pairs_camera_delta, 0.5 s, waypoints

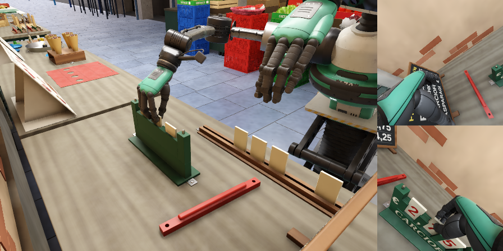R -91 -27 739, -1 88 47, -68 34 -65, 4, tips 16 36 125, 22 56 127, 4 54 125, -13 50 122, -28 50 109. L 166 -76 454, 3 86 51, 74 -35 57, 96, tips 15 12 123, 21 -106 124, 4 -106 125, -13 -107 122, -28 -104 102. Camera 1292, -3 -86 -50

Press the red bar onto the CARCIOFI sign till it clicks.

R: position x=+24 y=-18 z=-51 rotation rx=-0.1 ry=-11.0 rz=-6.6 grip=+24 thumb thumb_x=+0 thumb_y=-13 thumb_z=+0 index index_x=+0 index_y=+15 index_z=-1 middle middle_x=+0 middle_y=+16 middle_z=+0 ring ring_x=+1 ring_y=+16 ring_z=+0 little little_x=+0 little_y=+19 little_z=+0 | L: position x=+0 y=+0 z=+0
